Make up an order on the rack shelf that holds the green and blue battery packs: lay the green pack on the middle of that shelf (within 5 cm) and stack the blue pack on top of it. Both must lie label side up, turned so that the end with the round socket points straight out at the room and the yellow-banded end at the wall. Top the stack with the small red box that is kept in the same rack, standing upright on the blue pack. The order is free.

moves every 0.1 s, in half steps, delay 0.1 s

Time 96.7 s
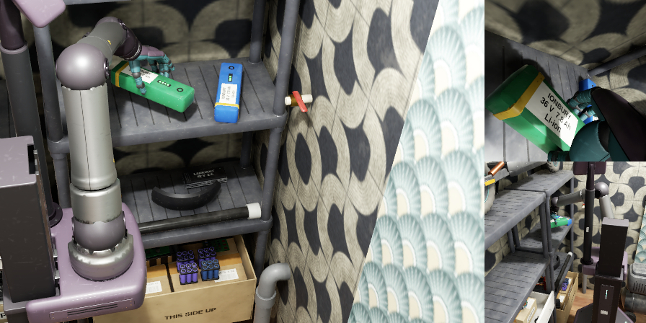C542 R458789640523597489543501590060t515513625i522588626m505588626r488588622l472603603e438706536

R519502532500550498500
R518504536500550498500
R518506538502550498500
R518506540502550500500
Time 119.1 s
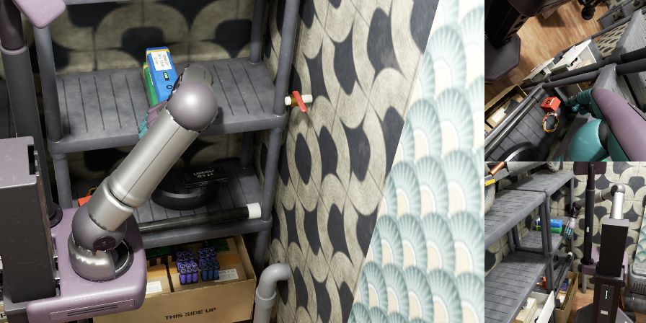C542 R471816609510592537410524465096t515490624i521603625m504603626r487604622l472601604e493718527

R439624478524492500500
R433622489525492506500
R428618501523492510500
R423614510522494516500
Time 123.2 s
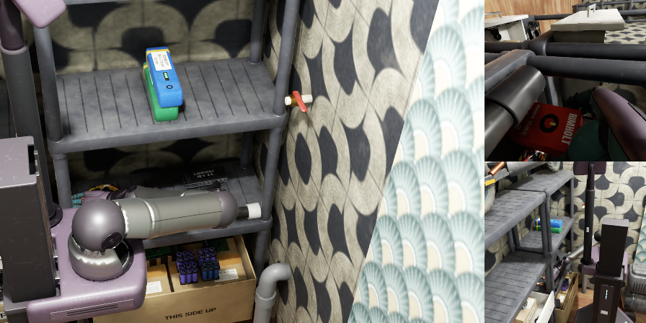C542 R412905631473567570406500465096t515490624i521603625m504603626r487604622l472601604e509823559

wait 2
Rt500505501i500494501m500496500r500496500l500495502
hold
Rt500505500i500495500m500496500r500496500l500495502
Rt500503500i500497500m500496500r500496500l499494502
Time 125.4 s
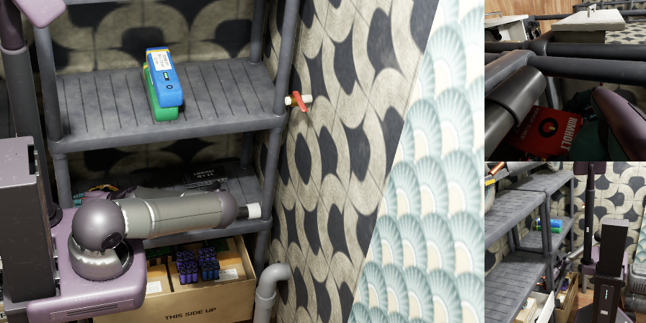C542 R412906631474567570406500465065t515504625i521584626m504584625r488582622l472590609e509823559

hold
Ri500496500
Rt500501500i500500499m500499500
Rt500506500i500498499m500498499
Rt501511500i500496499m500497499r500499500
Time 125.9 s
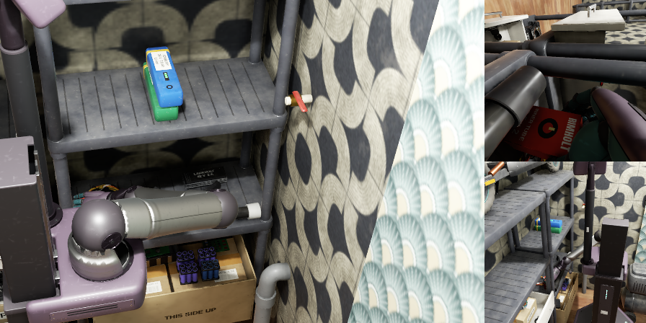C542 R412906631474567570406500465064t515503625i521581625m504584626r488584622l472590609e509823559

Rt501511500i500495500
R500488496t500511500i500493500m500496500
R503472494t500511500i500492500m500495500r500498500
R509450487
R516430478
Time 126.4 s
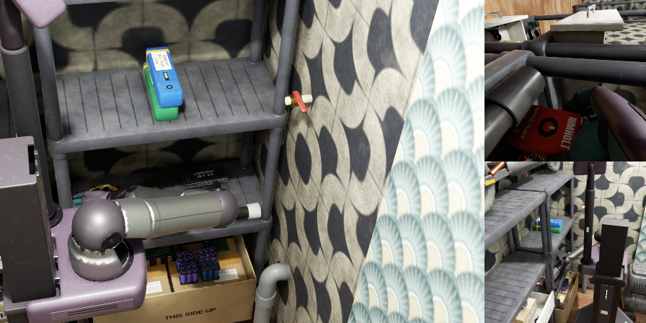C542 R412904631474567570406500465060t515507625i521581625m504582625r488583622l472590609e509822559

R525412467
R534398456
R543390447
R548386439500502500500
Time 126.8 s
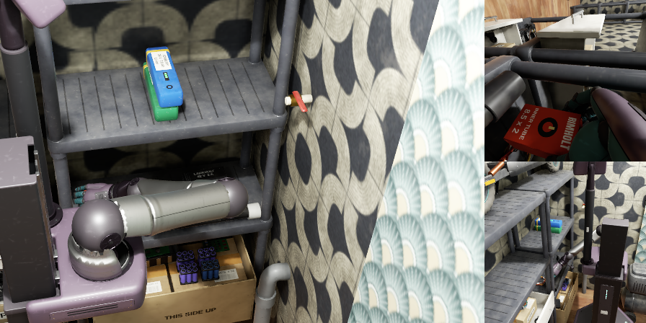C542 R415894628474567570406500465059t515506625i521580626m504581625r488583622l472590609e515810557

R552384436500504500500
R554382436500506500500
R556382438498506500500
R556380438498506500500
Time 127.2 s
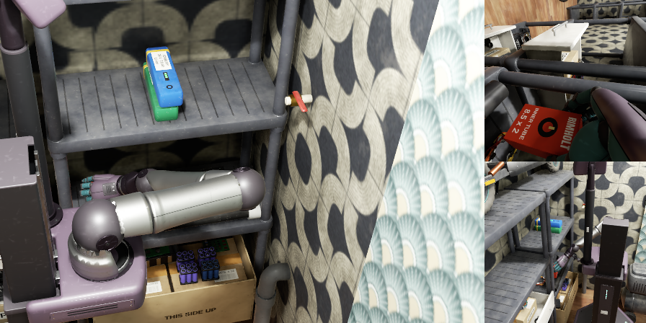C542 R425873617475567570406500467059t515506625i521580626m504581625r488583622l472590609e524791547

R556380442498506498500e522384397
R555378446500508498500e513390388
R555376450500508500500e500396383
R554374456500510500500e493406374
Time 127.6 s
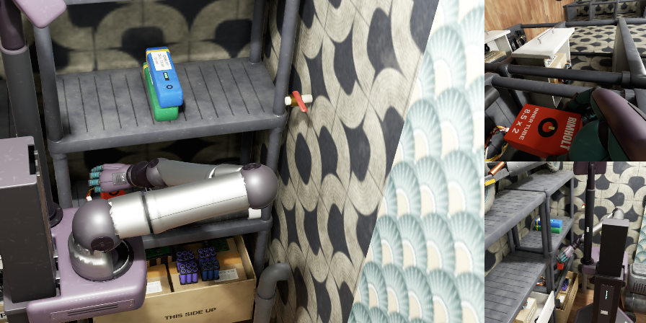C542 R434853607478567571405500470059t515506625i521580626m504581625r488583622l472590609e528773530

R554372460500510500500e483416373
R553370466500510500500e473424376
R552370475500510500500
R551368483500510500500
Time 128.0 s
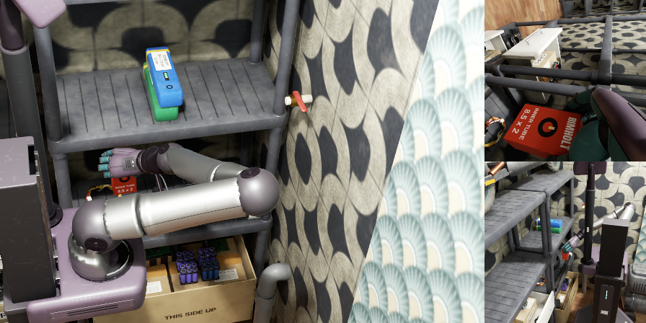C542 R444832601482568571403500476059t515506625i521580626m504581625r488583622l472590609e527757509

R549366491500510500500
R548364499500512500500
R545364511500512500500
R542366522502512500500t499511499r500498499
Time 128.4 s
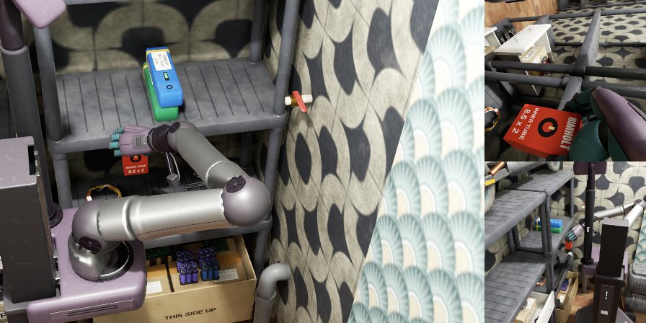C542 R452810599487568572402500482059t515506625i521580626m504581625r488583622l472590609e520747492

R542368534502512500500e464452484
R539370546502512500500e466450503
R536376561502512500500e469448527
R532384575502512500500
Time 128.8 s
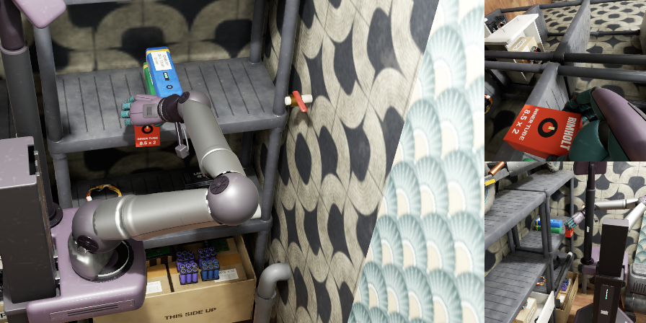C542 R460788604492568573401500489059t515506624i521580626m504581625r488582621l472590609e514739488

R527394590502512500500
R522404602502512500500
R518420615502510500500
R515436623502508500500
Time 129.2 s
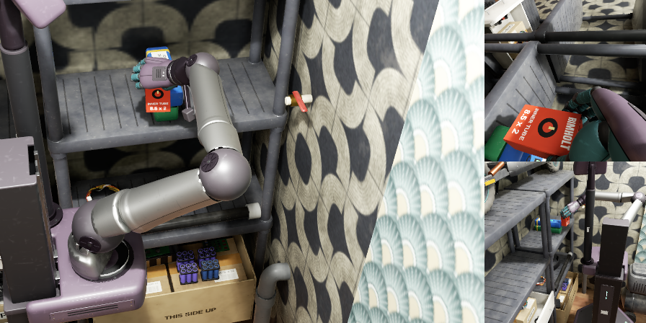C542 R466770618497568574400500495059t515506624i521580626m504581625r488582621l472590609e510732497

R509456628502508500500
R505472624
R500490615
R496504603
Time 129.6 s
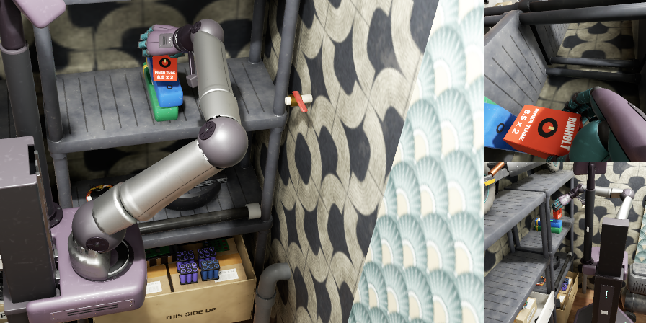C542 R468762639500568574400500500059t515506624i521580626m504581625r488582621l472590609e508729517

R493516587
R491522569
R491520547
R492512525
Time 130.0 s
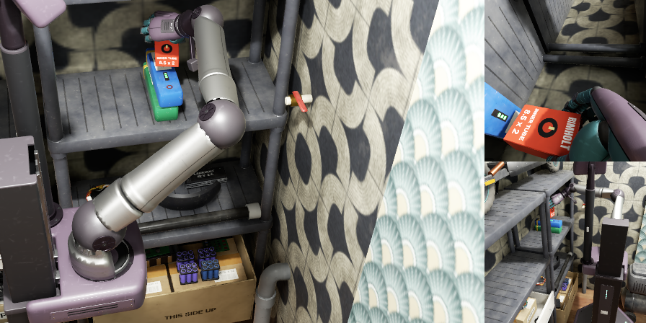C542 R467763655500567574400500500059t515506624i521580626m504581625r488582621l472590609e507732532

R497506508502502500500
R498500498
hold
hold
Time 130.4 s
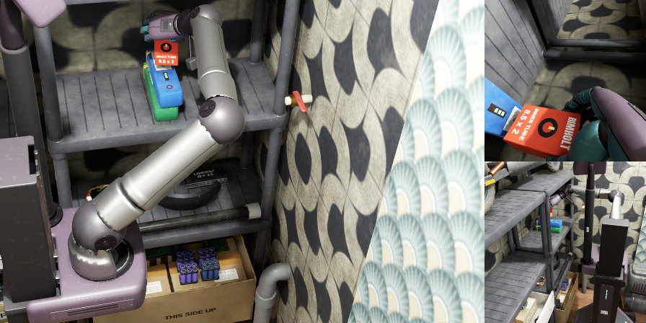C542 R467765659501567574400500501059t515506624i521580626m504581625r488582621l472590609e507733536

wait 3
R498496496
hold
hold
R496500496
R495504494
R493508495
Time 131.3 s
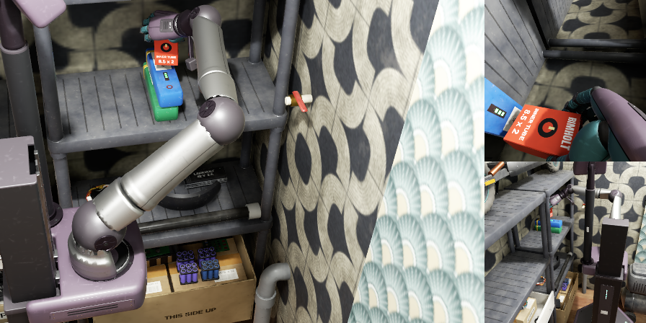C542 R466765658501567574400500501059t515506624i521580626m504581625r488582621l472590609e507733535

R493510495498500502500
R493512495
R491512495
R493512495498500502500
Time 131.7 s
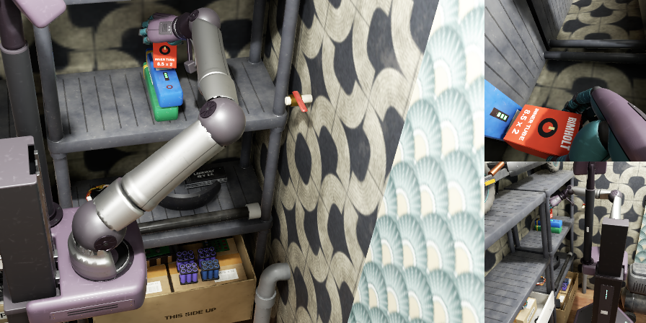C542 R466767658500567574400499501059t515506624i521580626m504581625r488582621l472590609e507733535

R495512494
R498512496
R498512496
R498512498t498512500i499493499m500496499r501499500
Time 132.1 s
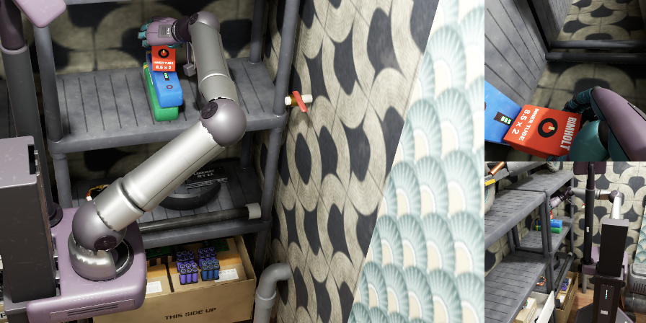C542 R465770658499568573400498501059t515506624i521580626m504581625r488582621l472590609e508734535

R498512498
R500512498
R500512496
R500508496
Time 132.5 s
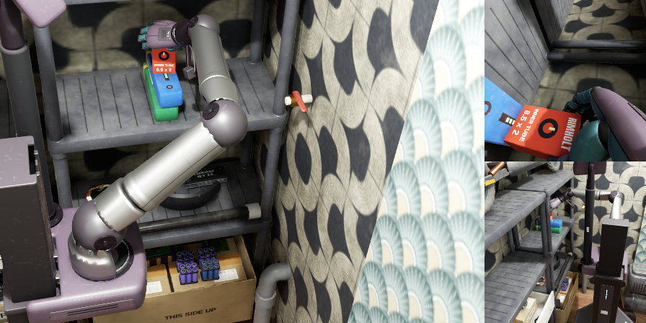C542 R465772658499568573400498501059t513506624i521579625m504581625r488582621l472590609e508735536

R498498498t502513500
R498496498
hold
hold
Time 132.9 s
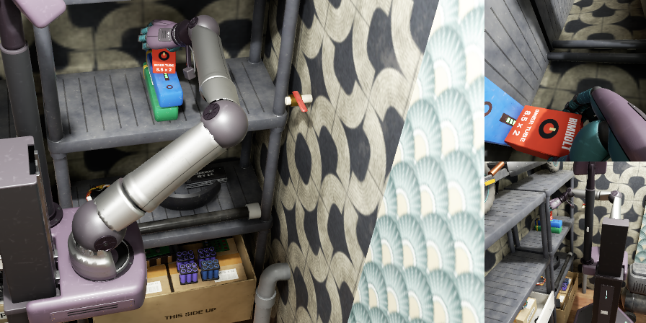C542 R465772658499568573400498501059t513506624i520579625m504581625r488582621l472590609e509735536

R500498496
Rt503512500r499499500
hold
Rt502511500i500494500
Rt501505500i500497500m500498500
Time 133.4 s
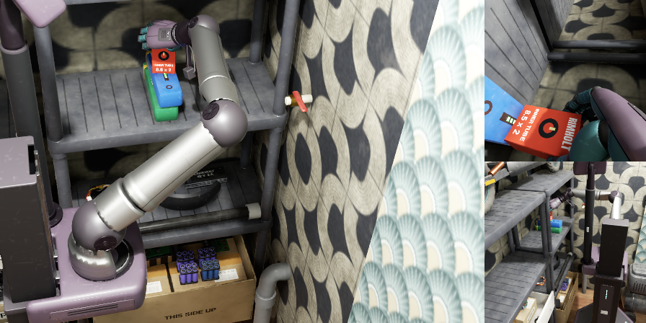C542 R465772658499568573400498501059t514506624i520579625m504581625r488582621l472590609e508735536

R500502498t499500500i500501500m500501500r501501500
R500500498t499497500i500502500m500503500r501503500l500502499
R500498498t500496500i500504500m500505500r501505500l500504498
Rt501488500i500517500m500515500r500514500l500511495
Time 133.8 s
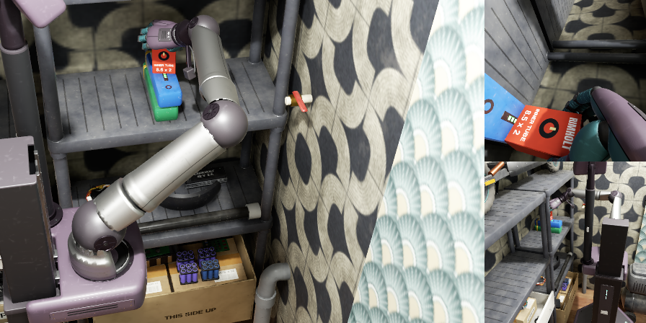C542 R465772658499568573400498501064t513504624i520582625m504583625r488584621l473590609e509735536

R498494496t501485499i500522499m500520500r500516500l500511495
Rt501490499i500517499r499512500l499508497
Ri501506500m500507500r499508500l499505497
Rt501501500i501500500l499504498
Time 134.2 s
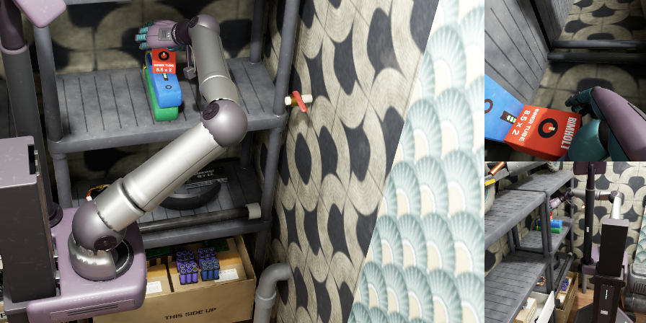C542 R465772658499568573400498501096t514490624i520604625m504603625r488600622l473599605e508735535

hold
R497496494t500498500i500502500m500502500r500503500l500502499
R500490484
R501482468
R505474449i500501500
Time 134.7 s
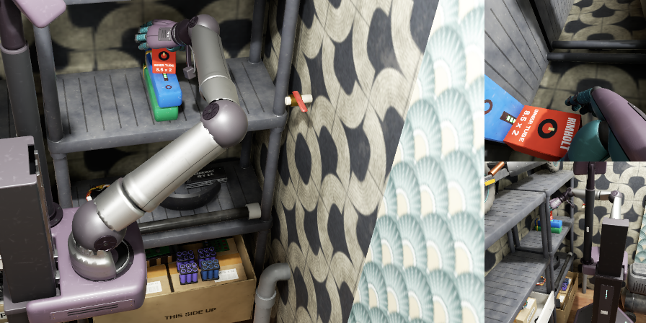C542 R465771657499568573400498501096t515489623i521604625m504605626r487606622l472603603e508735535

R507468431
R507470413
R508474399
R507482393
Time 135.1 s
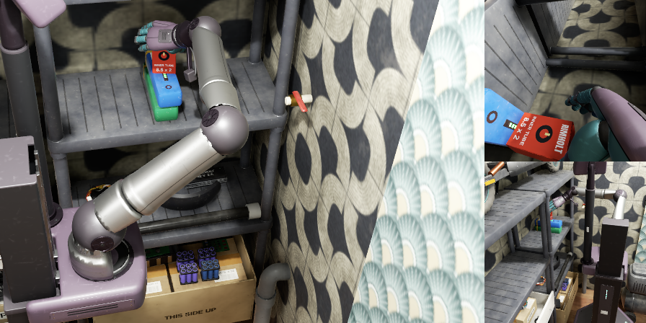C542 R466767648500568573400498501096t515488623i521605625m504605625r487606622l473602603e509731525

R507488393
R504494401500498500500
R503496415
R500498446
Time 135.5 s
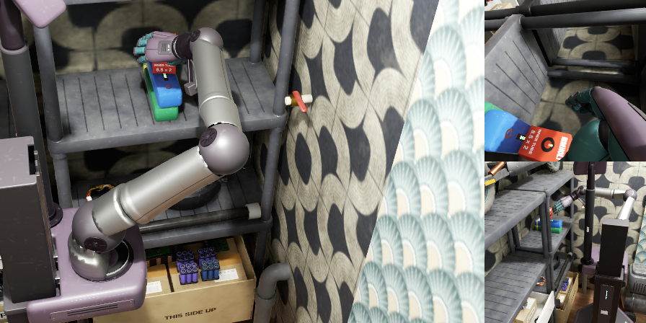C542 R468764631500568574400498501096t515488623i521605624m504605625r487606622l473602603e509730508

hold
hold
hold
hold
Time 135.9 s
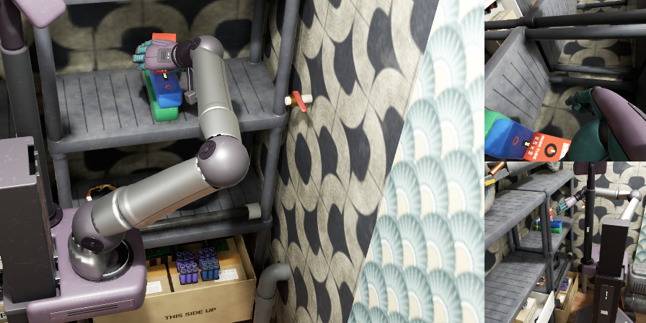C542 R468764624499568574400498500096t515488623i521605624m504605625r487606622l473602603e509730502

hold
hold
hold
hold
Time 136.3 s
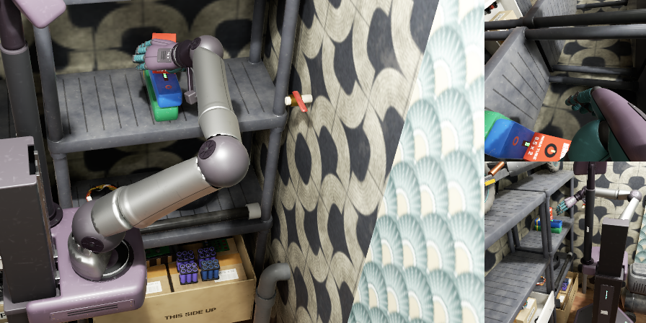C542 R468764624499568573400498500096t515488623i521605624m504605625r487606622l473602603e509730502

hold
hold
hold
hold
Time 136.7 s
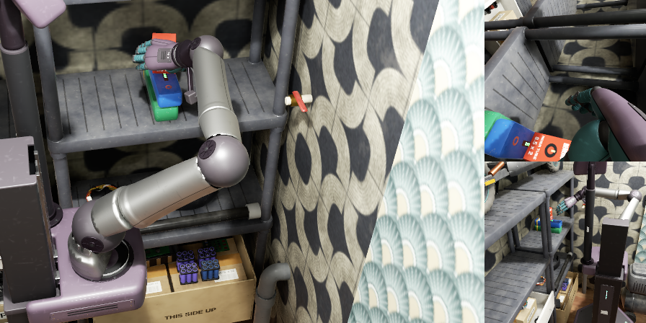C542 R468764624499568573400498500096t515488623i521605624m504605625r488606622l473602603e509730502

done
